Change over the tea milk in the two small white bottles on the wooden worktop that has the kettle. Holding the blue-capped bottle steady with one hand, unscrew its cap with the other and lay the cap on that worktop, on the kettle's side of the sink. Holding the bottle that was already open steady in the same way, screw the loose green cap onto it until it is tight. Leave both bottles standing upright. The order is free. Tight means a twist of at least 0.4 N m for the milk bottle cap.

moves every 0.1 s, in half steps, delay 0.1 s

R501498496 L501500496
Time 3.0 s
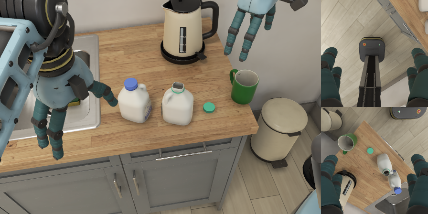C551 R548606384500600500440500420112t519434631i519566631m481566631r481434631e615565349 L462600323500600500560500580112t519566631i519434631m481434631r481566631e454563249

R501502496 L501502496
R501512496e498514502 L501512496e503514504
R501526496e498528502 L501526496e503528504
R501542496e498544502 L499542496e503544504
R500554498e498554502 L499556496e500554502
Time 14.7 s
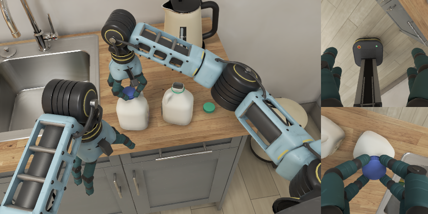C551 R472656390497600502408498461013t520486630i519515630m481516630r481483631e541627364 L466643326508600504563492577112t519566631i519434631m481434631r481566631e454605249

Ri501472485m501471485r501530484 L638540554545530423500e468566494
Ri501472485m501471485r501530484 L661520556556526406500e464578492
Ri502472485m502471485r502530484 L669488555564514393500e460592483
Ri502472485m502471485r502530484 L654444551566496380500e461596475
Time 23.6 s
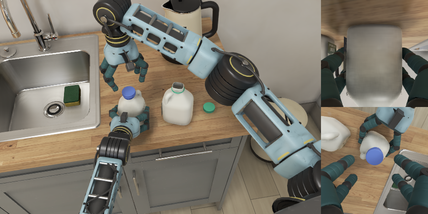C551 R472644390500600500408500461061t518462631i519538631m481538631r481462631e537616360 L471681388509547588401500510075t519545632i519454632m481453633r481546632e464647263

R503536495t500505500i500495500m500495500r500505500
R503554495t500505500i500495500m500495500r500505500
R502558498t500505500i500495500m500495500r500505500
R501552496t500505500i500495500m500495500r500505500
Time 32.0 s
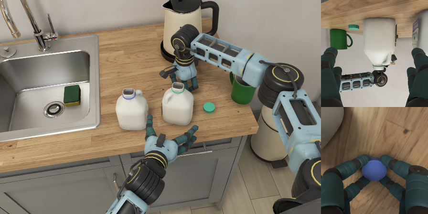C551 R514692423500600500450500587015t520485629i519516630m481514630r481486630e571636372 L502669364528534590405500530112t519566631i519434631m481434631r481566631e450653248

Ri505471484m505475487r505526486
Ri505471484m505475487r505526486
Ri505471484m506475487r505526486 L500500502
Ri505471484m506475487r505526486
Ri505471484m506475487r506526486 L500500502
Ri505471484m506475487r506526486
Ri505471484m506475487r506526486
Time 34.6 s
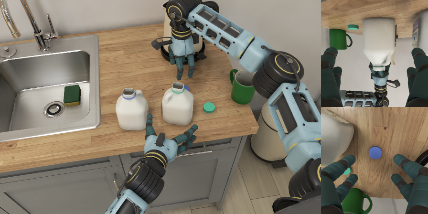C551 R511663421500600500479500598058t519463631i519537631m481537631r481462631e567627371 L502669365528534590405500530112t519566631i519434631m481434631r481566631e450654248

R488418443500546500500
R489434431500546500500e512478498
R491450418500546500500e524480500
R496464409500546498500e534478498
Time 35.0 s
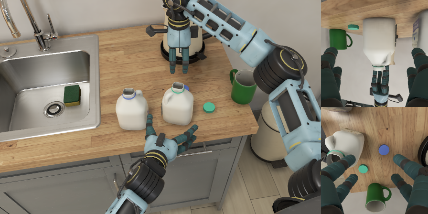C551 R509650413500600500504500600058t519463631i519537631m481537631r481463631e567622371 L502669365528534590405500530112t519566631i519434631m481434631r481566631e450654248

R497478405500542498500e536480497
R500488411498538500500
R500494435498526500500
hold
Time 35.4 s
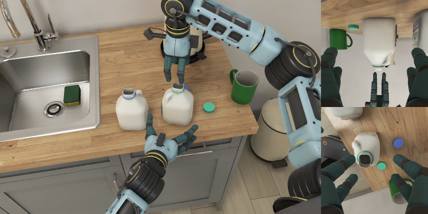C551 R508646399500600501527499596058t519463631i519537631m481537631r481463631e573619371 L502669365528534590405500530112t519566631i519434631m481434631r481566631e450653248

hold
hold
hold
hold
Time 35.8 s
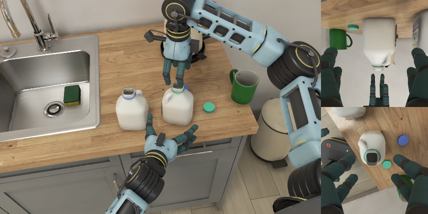C551 R508646396500600500531500595058t519463631i519537631m481537631r481463631e575619371 L502669365528534590405500530112t519566631i519434631m481434631r481566631e450653248

R501516492t500505500i500495500m500495500r500505500
R500534490
R500552490t500505500m500495500r500505500
R501558492t500505500i500495500m500495500r500505500
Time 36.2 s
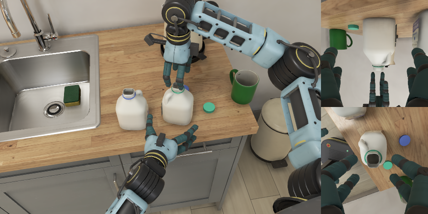C551 R508649395500600500531500595051t519467631i519534631m481534631r481466631e575620371 L502669365528534590405500530112t519566631i519434631m481434631r481566631e450653248

R501552492t500505500i500495500m500495500r500505500
R501540494t500505500i500494500m500495500r500505500
R501524496t500505500i500494500m500495500r500505500
Rt500505500i500494500m500494500r500506500
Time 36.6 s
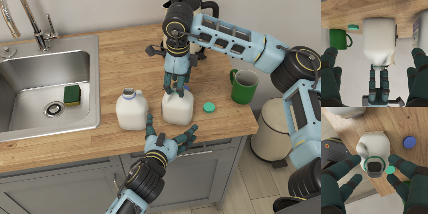C551 R508657395500600500531500595040t519472631i519528632m481529631r481471631e578623371 L502669365528534590405500530112t519566631i519434631m481434631r481566631e450653248

Rt500505500i500494500m500494500r500506500
Rt500505500i500494500m500494500r500506500
Rt500505500i500494500m500494500r500506500
Rt500505500i500494500m500494500r500506500
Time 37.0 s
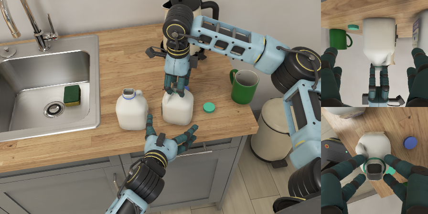C551 R508658395500600500531500595027t519479631i519522632m481522631r481477631e578623371 L502669365528534590405500530112t519566631i519434631m481434631r481566631e450653248

Rt500505500i500494500m500494500r500506500
Rt500505500i500494500m500494500r500506500
Rt500505500i500494500m500494500r500506500
Rt500505500i500494500m500494500r500506500
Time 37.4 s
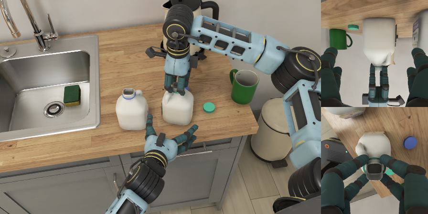C551 R508658395500600500531500595015t519485631i519515632m481516631r481484631e578623371 L502669365528534590405500530112t519566631i519434631m481434631r481566631e450653248

Rt500505500i500499500m500499500r500506500
Rt500503499i500493498m500494498r500505498
Rt500508496i500483493m500484493r500514494
Rt500513493i500474486m500474487r500521488
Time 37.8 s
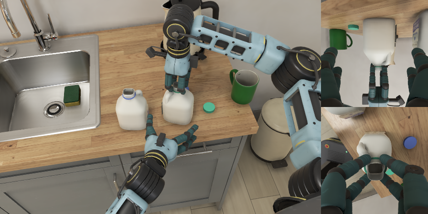C551 R508658395500600500531500595012t519487631i519515632m481515632r481488632e578623371 L502669365528534590405500530112t519566631i519434631m481434631r481566631e450653248

Rt500515492i500473485m500473486r500523487
Rt500514493i500475486m500475487
Ri500476487
Rt499513494
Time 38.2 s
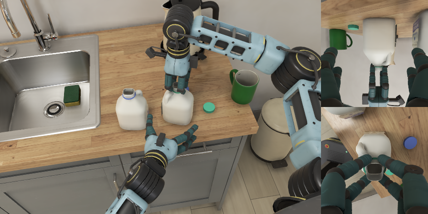C551 R508658395500600500531500595008t520489630i519512631m481513631r481488631e578623371 L502669365528534590405500530112t519566631i519434631m481434631r481566631e450653248

hold
R501494494
R501478494
R502464487
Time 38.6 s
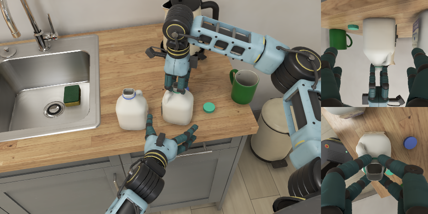C551 R508658395500600500531500595008t519489630i519512631m481513631r481488631e578623371 L502669365528534590405500530112t519566631i519434631m481434631r481566631e450653248

R507470470
R512492453500498500500
R512510455
R509522470
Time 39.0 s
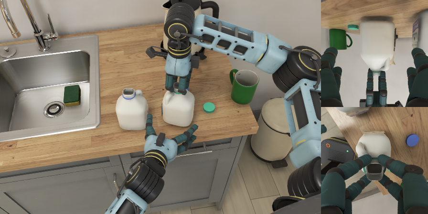C551 R509656391500600500531500595008t519489630i519512631m481513631r481488631e579623371 L502669365528534590405500530112t519566631i519434631m481434631r481566631e450653248

R503516485
hold
hold
hold
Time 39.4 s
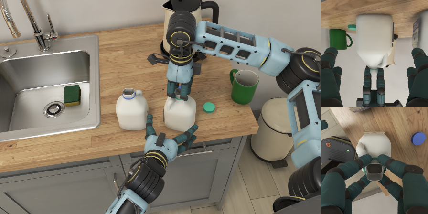C551 R510658388500600500530500595008t519489630i519512631m481513631r481488631e581624371 L502669365528534590405500530112t519566631i519434631m481434631r481566631e450653248

hold
R500502498t499510496i500481491m500482491r500518491
Rt500503499i500493498m500494498r500506498
R500500498t500499500i500501500m500501500r500499500
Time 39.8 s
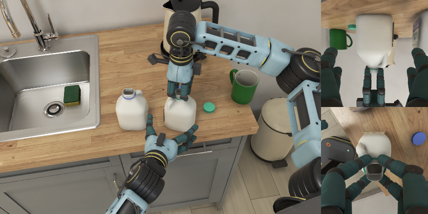C551 R510658388500600500530500595008t519489630i519512631m481513631r481488631e581624371 L502669365528534590405500530112t519566631i519434631m481434631r481566631e450653248

Rt500497500i500503500m500503500r500497500
Rt500495500i500505500m500505500r500495500
Rt500485500i500514499m500513499r500486499
Rt499483500m500514499r500484499
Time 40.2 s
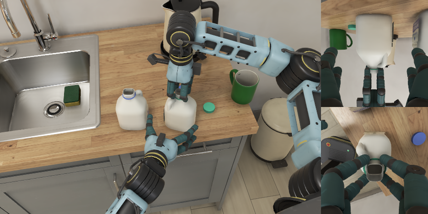C551 R510658388500600500530500595016t519484630i519517632m481517631r481484631e581624371 L502669365528534590405500530112t519566631i519434631m481434631r481566631e450653248

R501496496t499489501i500509500m500509500r500489500
R501484496t499498501i500503500m500503500r500496500
R506468497r500501500
R528456499500494500500m500499500
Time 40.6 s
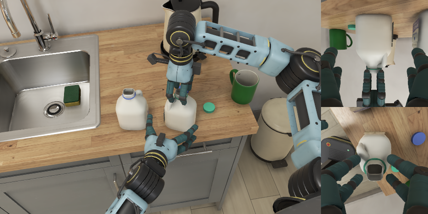C551 R510657388500600500530500595040t518472631i519527631m481528631r481472631e581624371 L502669365528534590405500530112t519566631i519434631m481434631r481566631e450653248

R558454504500488500500t500501500
R588476512500482500500
R603508520500478500500
R597550529500478500500
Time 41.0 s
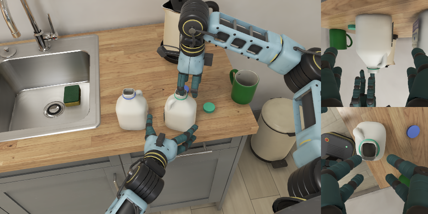C551 R519652390500600500524500597038t518473631i519527631m481527631r481473631e586623370 L502669365529534590405500530112t519566631i519434631m481434631r481566631e450653248

R580580536500480500500
R557602543500482498500
R541610545500484498500
R528606544502486500500
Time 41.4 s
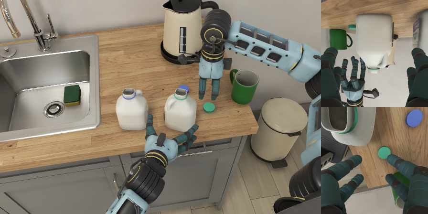C551 R531665396500600499513501599038t518473631i519527631m481527631r481473631e599628366 L502669365528534590405500530112t519566631i519434631m481434631r481566631e450653248

R519594539502488500500
R513564526
R506534511
hold
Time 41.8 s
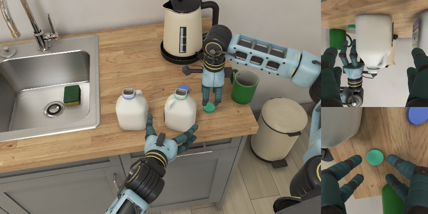C551 R535679402501600500507500600038t518473631i519527631m481527631r481473631e601630365 L502669365528534590405500530112t519566631i519434631m481434631r481566631e450653248

hold
hold
hold
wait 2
R498496498
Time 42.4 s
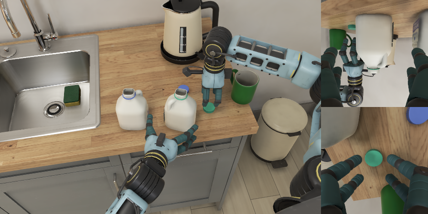C551 R535680402500600500506500600038t518473631i519527631m481527631r481473631e601630365 L502669365528534590405500530112t519566631i519434631m481434631r481566631e450653248

hold
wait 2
R501498496
hold
L502502502
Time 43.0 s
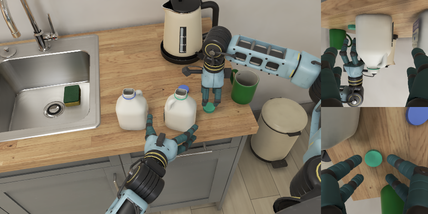C551 R534680402500600500506500600038t518473631i519527631m481527631r481473631e601630365 L502669365528534590405500530112t519566631i519434631m481434631r481566631e450653248

L511516524
L520534555
L530550584
L536558599
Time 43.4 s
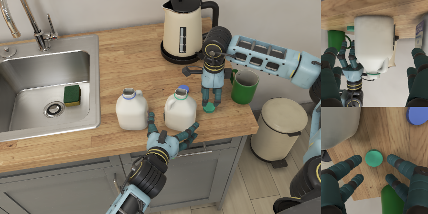C551 R534680402500600500506500600038t518473631i519527631m481527631r481473631e601630365 L504672370529534589405500531112t519566631i519434631m481434631r481566631e453654251

L533552594500500500500
L528540576
L516520546
L508508521
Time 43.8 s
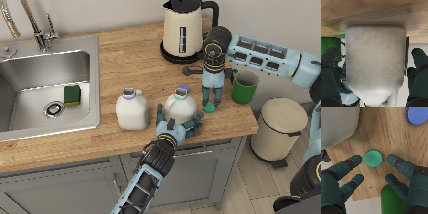C551 R535680403500600500506500600038t518473631i519527631m481527631r481473631e601630365 L509681385529534589405500531112t519566631i519434631m481434631r481566631e466652263

hold
hold
L500498498
hold
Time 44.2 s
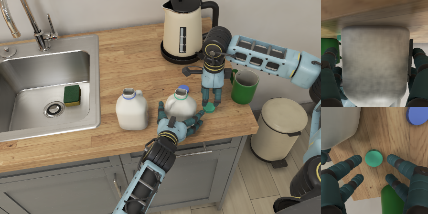C551 R534680402500600500506500600038t518473631i519527631m481527631r481473631e601630365 L510682387529534589405500531112t519566631i519434631m481434631r481566631e470651266

hold
hold
R501516496 Lt500495500i500505500m500505500r500495500
R503534495
R505550495
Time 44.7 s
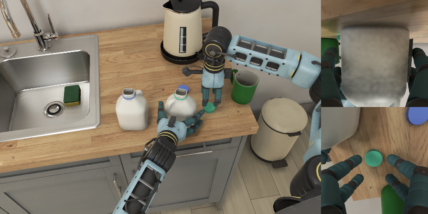C551 R535680402500600500506500600038t518473631i519527631m481527631r481473631e601630365 L510682387529534589405500531112t519565631i519435632m481435631r481565632e470650266

R505556495 Lt500496500i500503500m500504500r500496500
R503550495 Lt500496500i500504500m500504500r500496500
R501540496 Lt500496500m500504500
R501524496 Lt500496499i500503499m500504499r500497499
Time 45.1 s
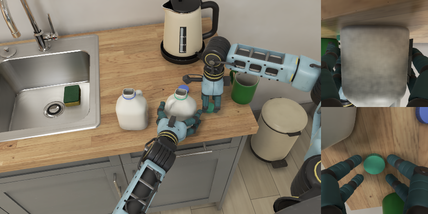C551 R535689402501600500506500600038t518473631i519527631m481527631r481473631e602632365 L510682387529534589405500531102t519559631i519440632m481441632r481559632e470650266

Lt500496499i500503499m500504499r500497499
Lt500496500i500504500m500504500r500496500
Ri500499500 Lt500494500i500505500m500505500r500495500
Lt500494500i500505500m500505500r500495500
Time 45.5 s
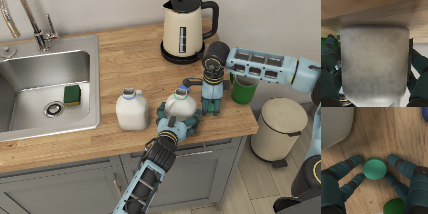C551 R535692402500600500506500600038t518473631i519527631m481527631r481473631e602632365 L510682387529534589405500531093t519554631i519445631m481446631r481555631e470650266

Lt500499500i500505500m500501500r500495500
Lt500496501i500504501m500505501r500496501
Lt500491502i500512502m500514502r500488502
Ri500498499 Lt500485501i500520501m500522501r500480501
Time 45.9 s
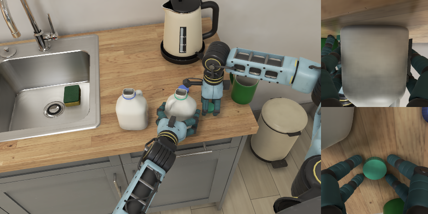C551 R535692402500600500506500600038t518473631i519527631m481527631r481473631e602632365 L510682387529534589405500531088t519552631i519447631m481447631r481553631e470650266

Rt501501500 Lt500484501i500522501m500524501r500478501
hold
R500500498500500500500i500500501 Lt500487500i500521500
hold
